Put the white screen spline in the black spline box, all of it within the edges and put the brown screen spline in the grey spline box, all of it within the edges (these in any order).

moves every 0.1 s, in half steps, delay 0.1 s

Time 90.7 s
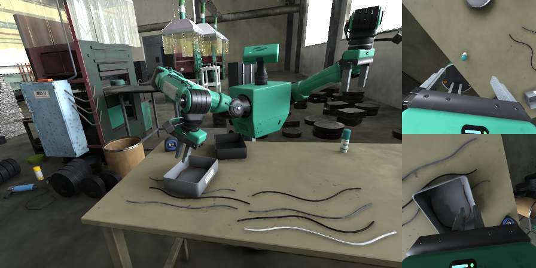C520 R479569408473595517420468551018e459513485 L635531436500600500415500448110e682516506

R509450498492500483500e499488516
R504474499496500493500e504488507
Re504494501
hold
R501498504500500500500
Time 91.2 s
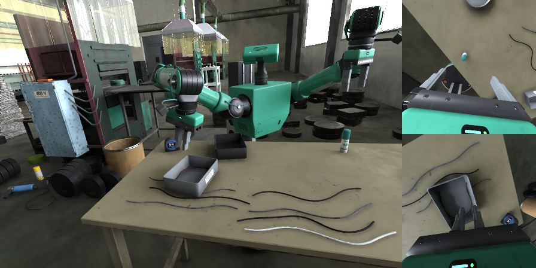C520 R480563407480597513418476552018e459510488 L635531436500600500415500448110e682516506

R504498501
R514498487496506499500
R529500471494514498500
R548500449492522498500e532494445
R563500433490530497503e546486432
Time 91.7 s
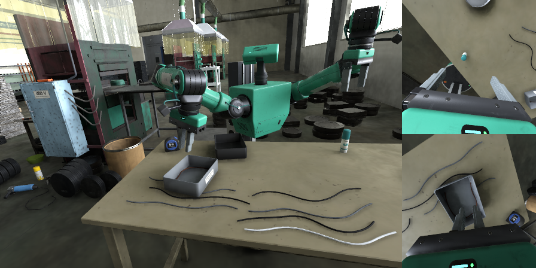C520 R484563402482598512421478558018e460511485 L635531436500600500415500448110e682516506

R573500425488534497500e556484427
R574500421489534495500e564484427
R574500421487536494500e572484429
R575500419487536494500e575486432
R575500419490536493500e580492431
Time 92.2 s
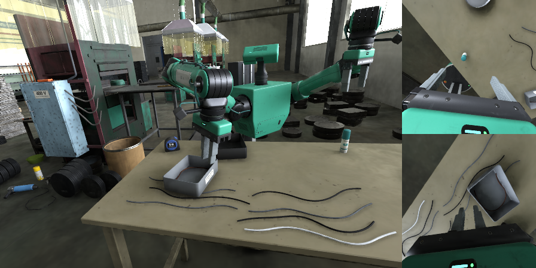C520 R505564379489599507446488583021e480505463 L635531436500600500415500448110e682516506

R575498419490536493500e584498432
R574498421490536493500e587504433
R574500421490534493503e584518432
R571512425491532493500e571538433
R565526431491532493500e562548434
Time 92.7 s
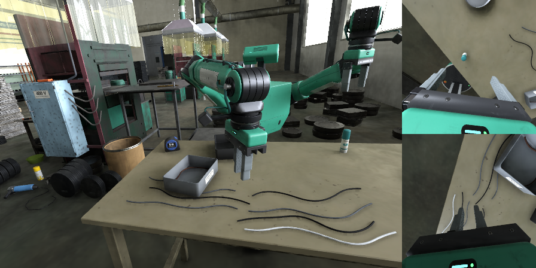C520 R525565357497600503475497597024e501508446 L635531436500600500415500448110e682516506

R551548446493526494500
R538564461495518496500
R522574479497510497500
R510574493
R502564501
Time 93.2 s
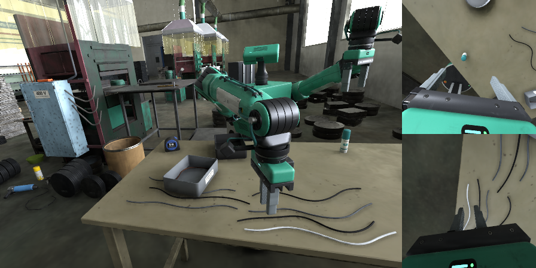C520 R534583347500600500489500599024e508518437 L635531436500600500415500448110e682516506

R499548504
R501524504
hold
hold
hold
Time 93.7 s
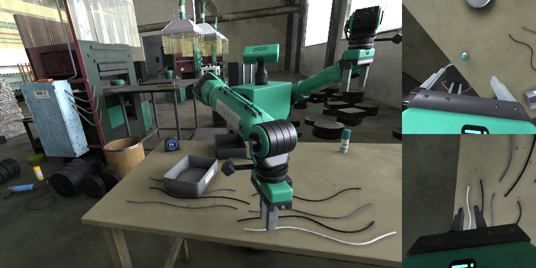C520 R534590348500600500489500599024e507520436 L635531436500600500415500448110e682516506

R499498502
R501502502
R503506503
R503508503499502502500
R503508503
R501508502500500500500
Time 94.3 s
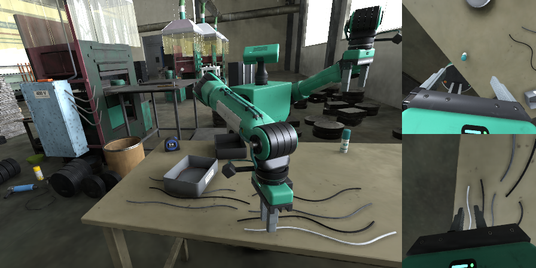C520 R535592347500600500490500600024e508521436 L635531436500600500415500448110e682516506

R501508502
R499508502
R501508502
R501508502
R501508504
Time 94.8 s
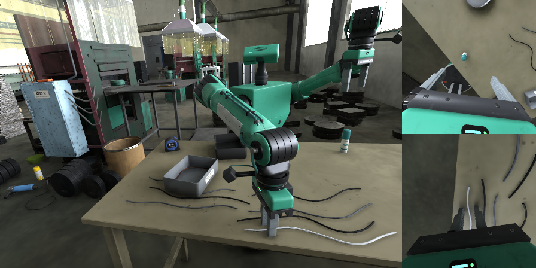C520 R535595347500600500490500599024e508522435 L635531436500600500415500448110e682516506

R501496504
hold
hold
hold
hold
hold
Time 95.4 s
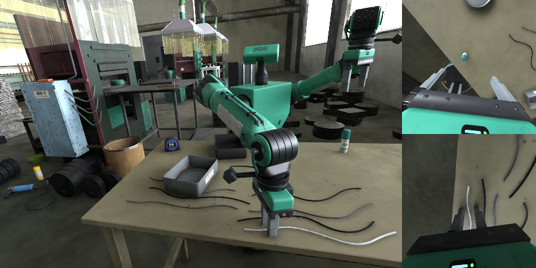C520 R535595347500600500490500599024e507522435 L635531436500600500415500448110e682516506

R499498502500500500493
hold
R499498504500500500493
R501496504500500500493
hold
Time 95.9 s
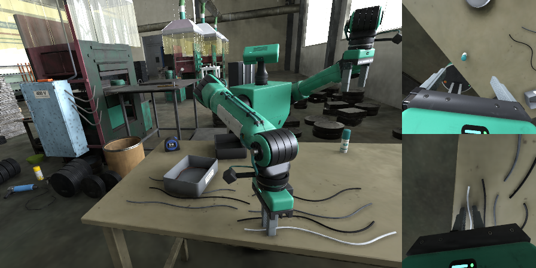C520 R535595347500600500490500599011e507523435 L635531436500600500415500448110e682516506

R501498502500500500497
hold
R499496504500500500497
hold
hold
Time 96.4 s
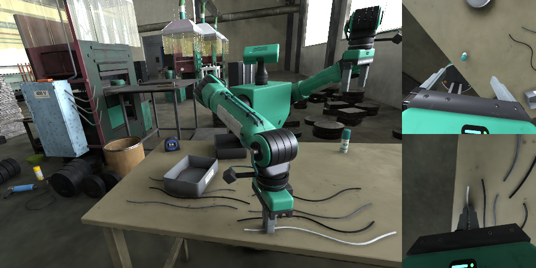C520 R535595347500600500490500599003e507523435 L635531436500600500415500448110e682516506

R501498502
hold
R501496502498500501504
hold
R501498504500500500500
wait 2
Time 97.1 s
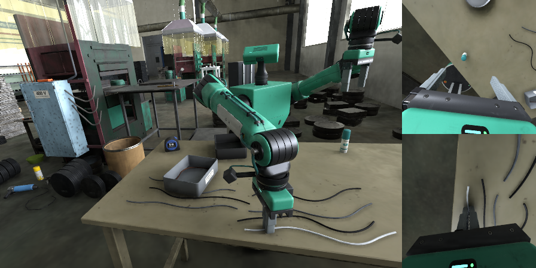C520 R535595347500600500490500599003e507522435 L635531436500600500415500448110e682516506

R499492502
R499486502
R501474502
R501462502
R501448504
R501438504500498500500
